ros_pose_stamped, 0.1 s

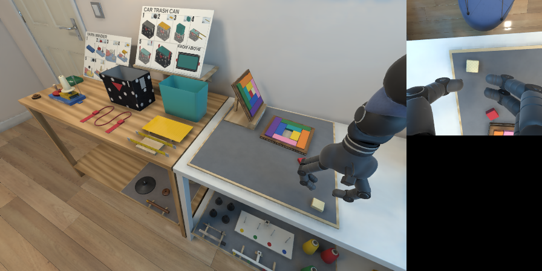R 527 -207 61, 2 -1 -100, 24 97 -1, 41, tips 0 -32 158, 15 31 161, -15 31 161. Base. Camera 133 24 530, 70 26 -66, 35 -94 0
pose: {position: {x: 0.5265, y: -0.2068, z: 0.0611}, orientation: {x: 0.122, y: 0.992, z: -0.005, w: 0.009}}
gripper: {position: 0.0408}
thumb: {thumb_x: 0.0000, thumb_y: -0.0324, thumb_z: 0.1583}
index: {index_x: 0.0152, index_y: 0.0309, index_z: 0.1607}
middle: {middle_x: -0.0152, middle_y: 0.0310, middle_z: 0.1606}
base: {forward: 0.0000, left: 0.0000, turn_left: 0.000}

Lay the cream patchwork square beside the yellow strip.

pose: {position: {x: 0.5028, y: -0.2115, z: 0.0379}, orientation: {x: 0.122, y: 0.993, z: -0.002, w: 0.000}}
gripper: {position: 0.0413}
thumb: {thumb_x: 0.0000, thumb_y: -0.0323, thumb_z: 0.1583}
index: {index_x: 0.0152, index_y: 0.0311, index_z: 0.1606}
middle: {middle_x: -0.0152, middle_y: 0.0311, middle_z: 0.1605}
base: {forward: -0.0001, left: -0.0001, turn_left: 0.000}
